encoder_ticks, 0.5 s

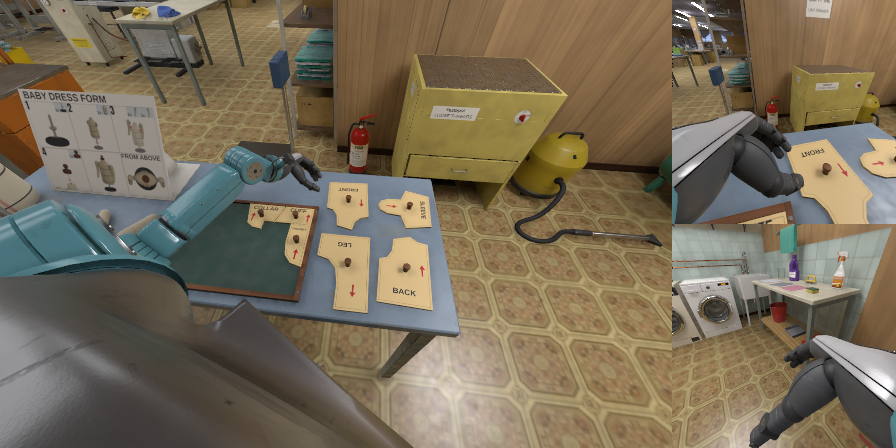R joints -23 0 -18 144 120 97 -58, 294 -311 89, 64 -18 -75, -33 -94 -6, 96, tips 15 -12 123, 21 106 124, 4 106 125. L joints 3 44 11 102 48 -49 52, 521 423 99, 41 -52 -75, -79 -62 0, 36, tips 15 -21 125, 22 -72 126, 4 -72 125. Torso joints 314. Base. Head 38 50. Camera 126 47 565, 50 39 -77, 61 -79 0
1787,2052,1840,3688,3419,3156,1387,96,15,-12,123,21,106,124,4,106,125,2079,2543,2172,3210,2591,1494,2643,36,15,-21,125,22,-72,126,4,-72,125,314,0,0,2048,2477,2622

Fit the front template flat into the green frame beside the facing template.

1786,2052,1840,3689,3419,3156,1387,96,15,-12,123,21,106,124,4,106,125,2391,2527,1942,2863,2952,1449,2131,36,15,-20,125,21,-72,126,4,-73,126,314,0,0,2048,2476,2622
